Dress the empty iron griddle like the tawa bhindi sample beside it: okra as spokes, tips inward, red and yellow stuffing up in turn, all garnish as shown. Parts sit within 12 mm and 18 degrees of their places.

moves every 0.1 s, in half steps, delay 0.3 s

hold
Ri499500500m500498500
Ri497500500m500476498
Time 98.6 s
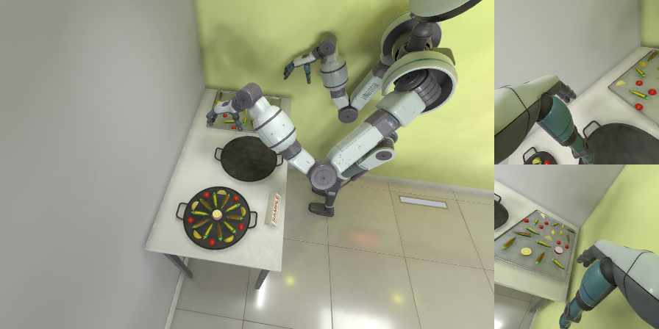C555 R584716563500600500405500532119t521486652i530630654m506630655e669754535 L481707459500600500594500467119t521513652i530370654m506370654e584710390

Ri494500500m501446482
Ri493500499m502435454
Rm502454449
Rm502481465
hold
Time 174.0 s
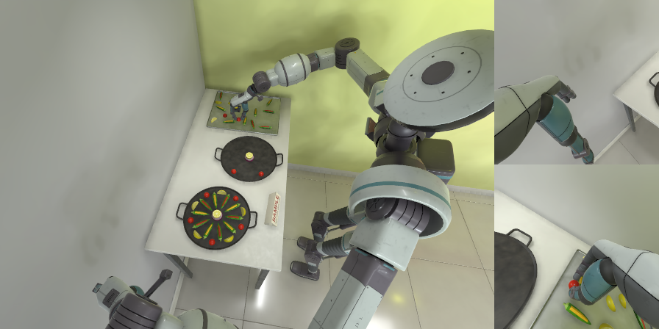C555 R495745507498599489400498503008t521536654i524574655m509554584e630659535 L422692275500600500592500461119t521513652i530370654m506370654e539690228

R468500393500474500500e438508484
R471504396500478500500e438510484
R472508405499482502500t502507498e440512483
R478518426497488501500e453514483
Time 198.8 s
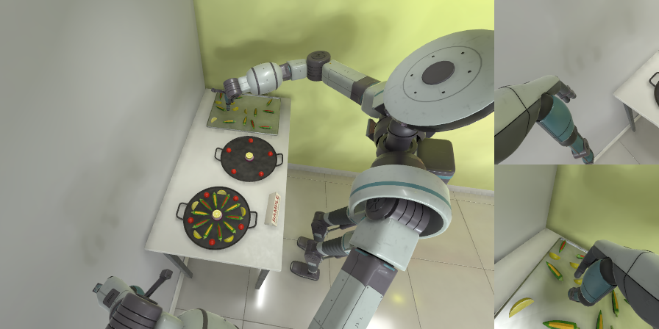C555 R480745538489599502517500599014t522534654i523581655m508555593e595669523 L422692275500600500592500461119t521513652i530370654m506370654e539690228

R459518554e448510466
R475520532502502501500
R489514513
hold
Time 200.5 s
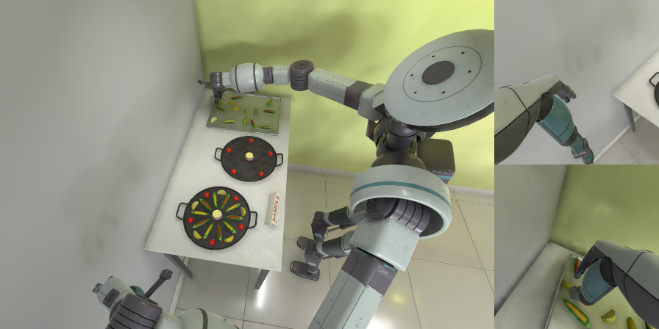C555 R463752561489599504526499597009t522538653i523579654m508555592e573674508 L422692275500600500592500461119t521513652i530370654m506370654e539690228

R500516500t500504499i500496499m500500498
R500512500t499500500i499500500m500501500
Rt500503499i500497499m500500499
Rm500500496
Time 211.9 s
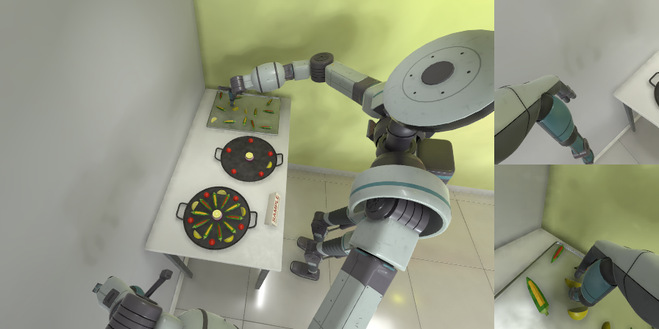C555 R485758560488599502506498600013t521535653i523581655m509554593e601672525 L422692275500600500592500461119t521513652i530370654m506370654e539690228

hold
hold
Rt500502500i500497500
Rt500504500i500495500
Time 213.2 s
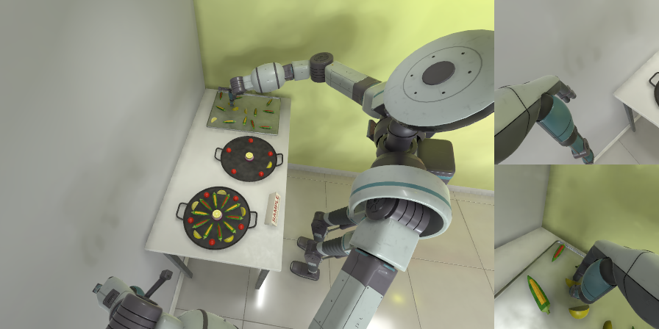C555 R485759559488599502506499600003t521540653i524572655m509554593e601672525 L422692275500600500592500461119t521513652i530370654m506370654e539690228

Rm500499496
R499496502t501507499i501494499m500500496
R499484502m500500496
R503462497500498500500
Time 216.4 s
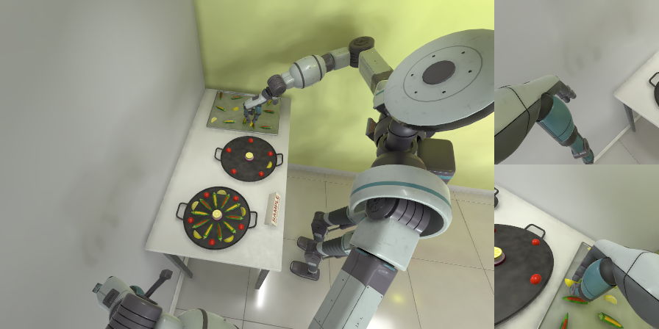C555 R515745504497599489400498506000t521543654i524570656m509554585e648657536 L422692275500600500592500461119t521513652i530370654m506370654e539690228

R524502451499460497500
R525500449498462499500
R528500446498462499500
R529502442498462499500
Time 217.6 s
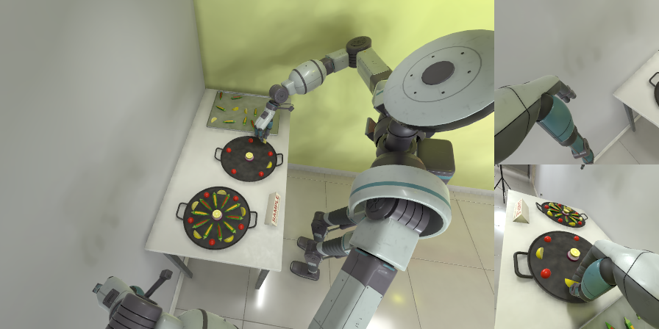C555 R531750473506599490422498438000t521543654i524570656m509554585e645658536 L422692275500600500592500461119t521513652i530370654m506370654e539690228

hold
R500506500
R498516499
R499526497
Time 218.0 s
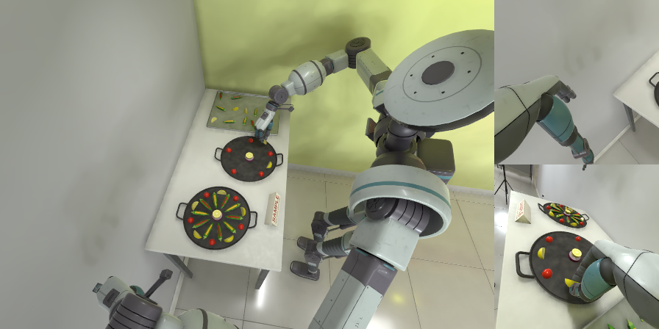C555 R531750473506599489422498437000t521543654i524570656m509554585e645658536 L422692275500600500592500461119t521513652i530370654m506370654e539690228

R500530500
R500528500
R500524500
R501520498
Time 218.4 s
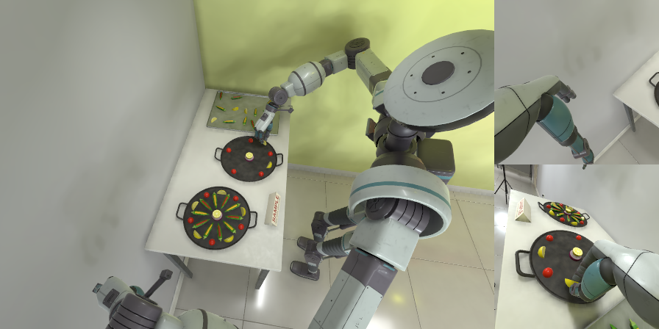C555 R531753473506599489422498437000t521543654i524570656m509554585e644659536 L422692275500600500592500461119t521513652i530370654m506370654e539690228

R500514500
hold
R500502500
R500504500
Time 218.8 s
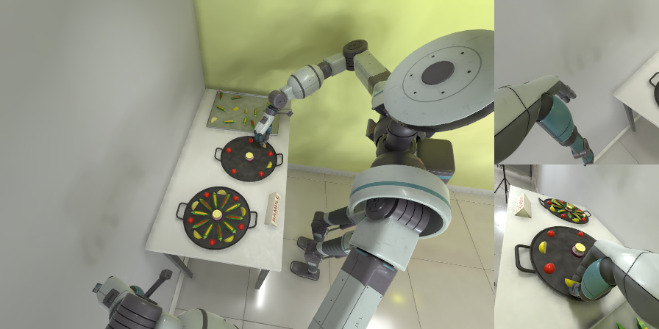C555 R531758473506599489422498437000t521543654i524570656m509554585e643661536 L422692275500600500592500461119t521513652i530370654m506370654e539690228

hold
hold
hold
R500500500
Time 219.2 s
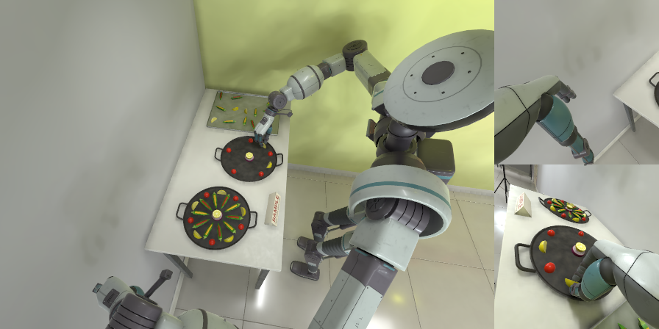C555 R531758473506599489422498437000t521543654i524570656m509554585e643662535 L422692275500600500592500461119t521513652i530370654m506370654e539690228

hold
hold
hold
Rt500503499i500496499
Rt500501500i500499500
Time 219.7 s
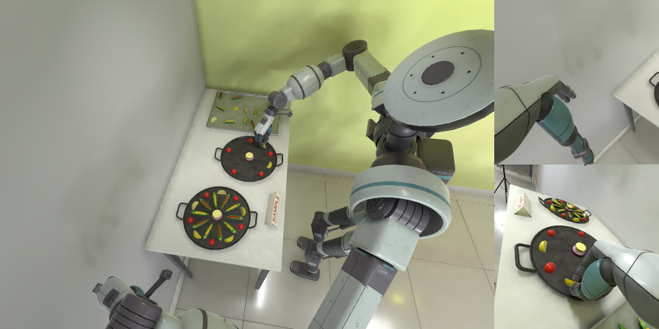C555 R531758473506599489422498437000t521543654i524569656m509554585e643662535 L422692275500600500592500461119t521513652i530370654m506370654e539690228

Rt500499500i500501500
hold
Rt500499500i500501500
Rt500499500i500502500
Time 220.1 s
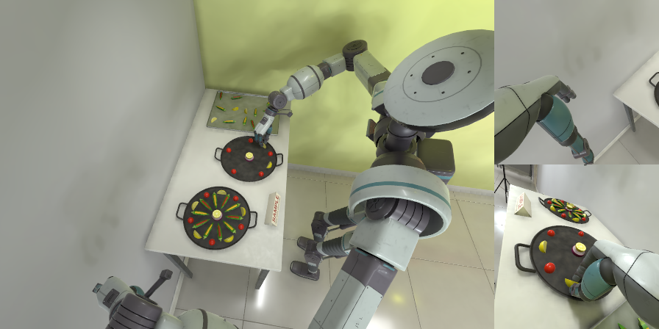C555 R531758473506599489422498437001t521541654i524570656m509554585e643662535 L422692275500600500592500461119t521513652i530370654m506370654e539690228

Rt501496500i500505500
Rt501494499i499509499m500500503
Ri499506499m500500505
Rt500497499i499502499m500500506
R500494500t500501500i500499500m500500503
R500480500t499502500m500500503
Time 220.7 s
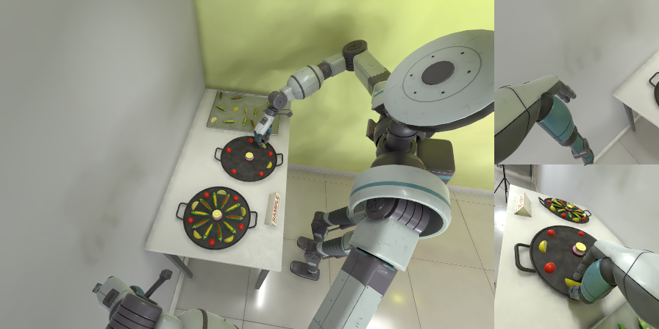C555 R531758473506599489422498437009t522537654i524577655m509554587e643662535 L422692275500600500592500461119t521513652i530370654m506370654e539690228

R498462508500502500500t499503500
R495444522501504498500
R488442542501510498500t500502500
R480458574500518500500
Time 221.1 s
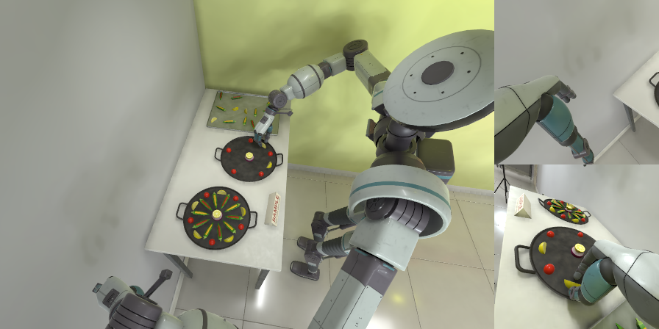C555 R531756473506599489422498437008t521537653i524577655m509554592e644661536 L422692275500600500592500461119t521513652i530370654m506370654e539690228

R474478599500526500500
R471492608500532500500e515488501
R472498606500536500500e508486501
R473502603500538500500
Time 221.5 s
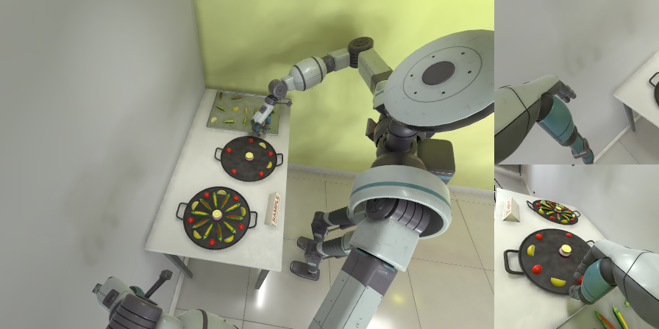C555 R528746484505599489417498445006t521539653i524577655m509554593e648658536 L422692275500600500592500461119t521513652i530370654m506370654e539690228

R474500601502538501500
R474502599502538501500
R474500601502538501500
R473502603502538501500
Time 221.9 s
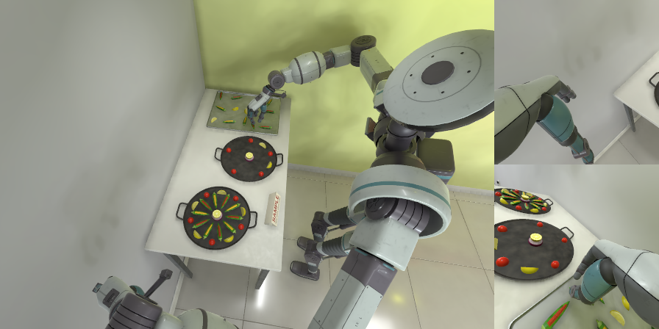C555 R521745506503599487405499468006t521539653i524577655m509554593e650656536 L422692275500600500592500461119t521513652i530370654m506370654e539690228

R470502604502536501500
R471502602502532501500e479496501
R475506591502526501500
R480514569502518501500
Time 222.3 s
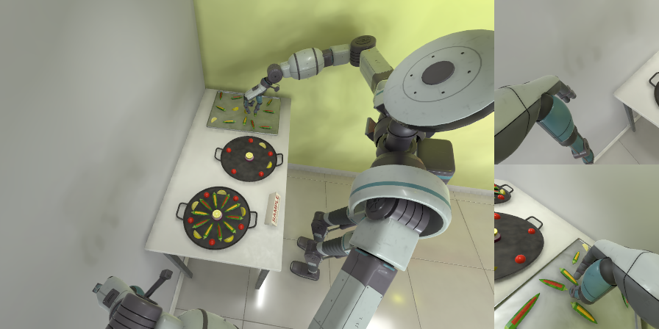C555 R515745527500599487400499494006t521539653i524577655m509554593e650656536 L422692275500600500592500461119t521513652i530370654m506370654e539690228

R488522544502510501500
R493514521
R498506506
hold
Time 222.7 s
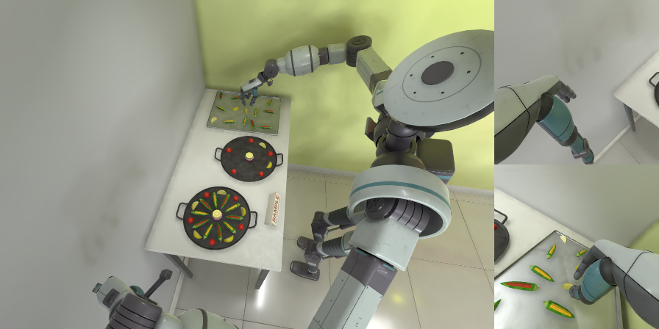C555 R510747544498599487401499511006t521539653i524577655m509554593e645656536 L422692275500600500592500461119t521513652i530370654m506370654e539690228

hold
hold
R493506496t500498500i500502500
R486512491t500495500i499505500
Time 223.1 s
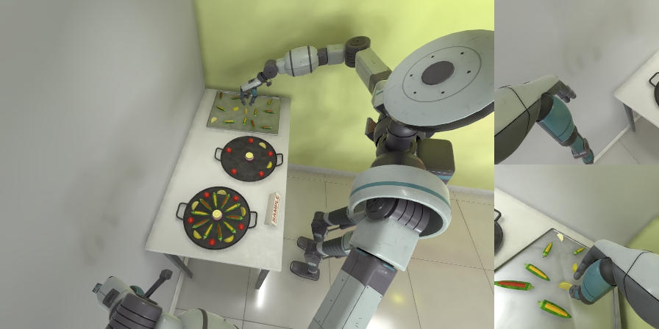C555 R510748545497599488401499512006t521539653i524577655m509554593e644657536 L422692275500600500592500461119t521513652i530370654m506370654e539690228

R483522488i499504500
R486528491
R493532496
R497530497
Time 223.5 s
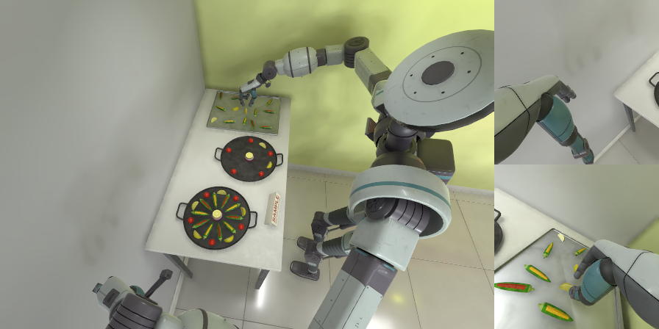C555 R508750544497599488401498511011t521536653i523580655m509554593e642658536 L422692275500600500592500461119t521513652i530370654m506370654e539690228

R500526500
R502522501
R500514500
R500510500
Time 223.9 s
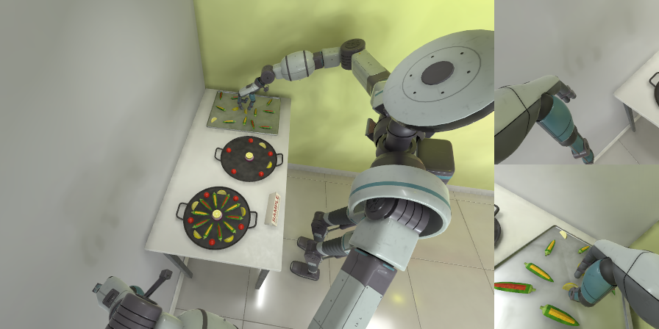C555 R507756543497599488401499511013t521535653i523581655m509554593e639660536 L422692275500600500592500461119t521513652i530370654m506370654e539690228

hold
R500502500
hold
R500502500500498500500
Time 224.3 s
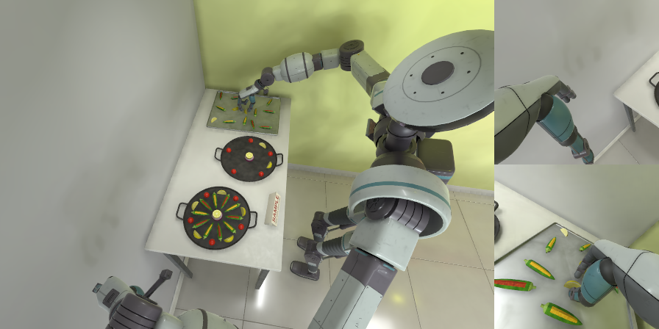C555 R507759543497599488401499512013t521535653i523581655m509554593e638661535 L422692275500600500592500461119t521513652i530370654m506370654e539690228

hold
hold
Rt500501500i500498500
Rt500505500i501495500
hold
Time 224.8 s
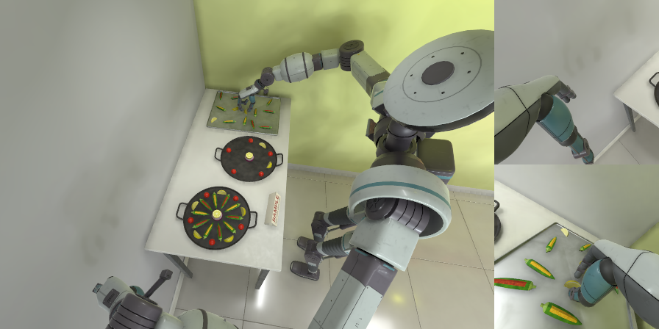C555 R507759543497599488401499511013t521535653i523581655m509554593e638662535 L422692275500600500592500461119t521513652i530370654m506370654e539690228

Ri501495500
Rt500504500i500495500
Rt500504500i500495500
Rt500504500i501495500
Rt500504500i501495500
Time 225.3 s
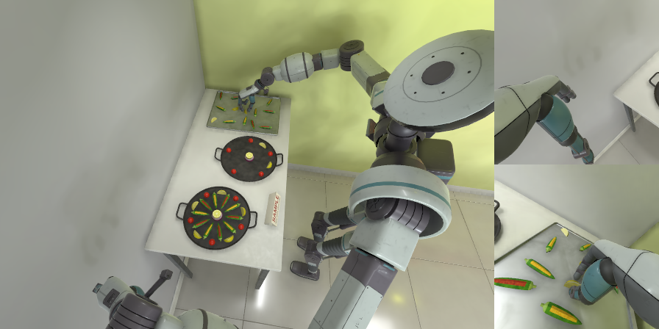C555 R507759543497599488401499511006t522538653i524576655m509554593e638662535 L422692275500600500592500461119t521513652i530370654m506370654e539690228

Rt500501500i500499500
Rt500504499i500497499m500500499
R500500500i500496498m500500496
R500490500t500505499i501495499e502488501
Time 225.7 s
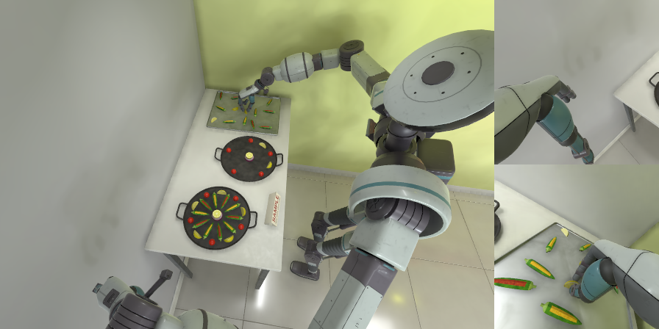C555 R507759543497599488401499511001t522541653i525571655m509554593e638662535 L422692275500600500592500461119t521513652i530370654m506370654e539690228

R501472498m500500496
R499450489m500500496
R500440473500496500500t501505499
R498446441500486500500m500501497
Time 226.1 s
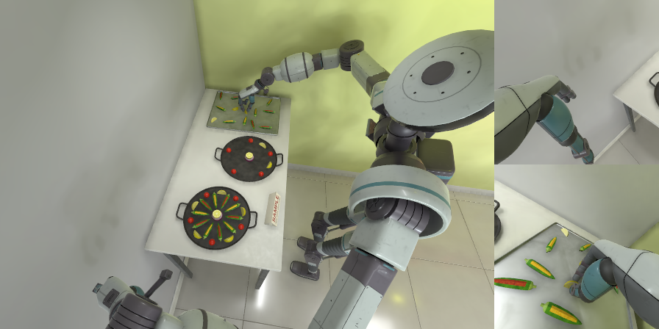C555 R507758543498599488401499511000t521542653i524570655m509554589e638661535 L422692275500600500592500461119t521513652i530370654m506370654e539690228

R496462410500478500500
R497486392501472498500e496492501
R497496387500470500500e487496500
R497500387498466499500e479502500
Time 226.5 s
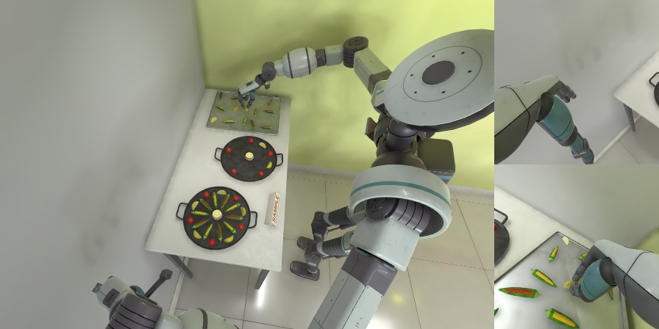C555 R507747537497599488400498507000t521543653i525570655m509554585e642657536 L422692275500600500592500461119t521513652i530370654m506370654e539690228

R496500389498462499500e475508498
R497500394498462499500e469508498
R495500398498462499500
R498502403498462499500
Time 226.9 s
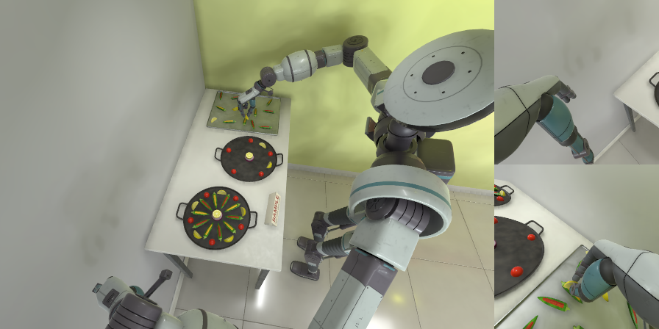C555 R507745514500599489401498486000t521543653i525570655m509555584e640656536 L422692275500600500592500461119t521513652i530370654m506370654e539690228

R496500402498462499500
R497500406498462499500e454510493
R497502405498462499500e450510492
R497500406500462500500e446510491
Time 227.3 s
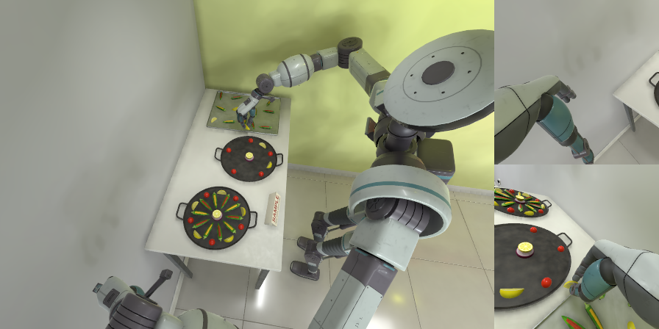C555 R507745493503599489409498459000t521543653i525570655m509555584e633658535 L422692275500600500592500461119t521513652i530370654m506370654e539690228

R497502405500462500500e442514490
R496500404498462499500e439514487
R497500400499462497500e434514483
R498498396498462499500e431514480
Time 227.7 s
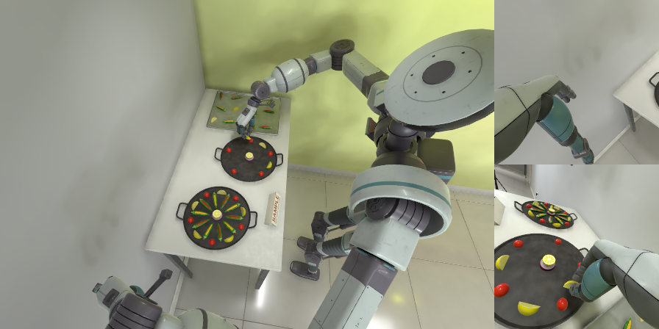C555 R507746473506599490423499436000t521543653i525570655m509555584e624661534 L422692275500600500592500461119t521513652i530370654m506370654e539690228

R497500392500462500500e426514476
R496500389500464500500e423514473
R497500387500466500500e420514468
R497504392498472499500e423514465
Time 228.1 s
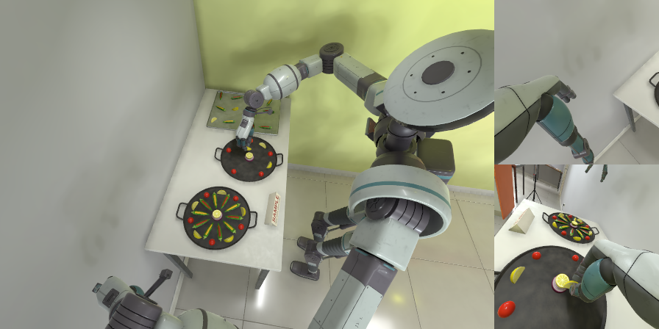C555 R507746453509599492444499417000t521543653i525570655m509555584e610663530 L422692275500600500592500461119t521513652i530370654m506370654e539690228

R497506400498476499500e430514464
R499516424498484499500
R502528448500490500500
R500518475500496500500
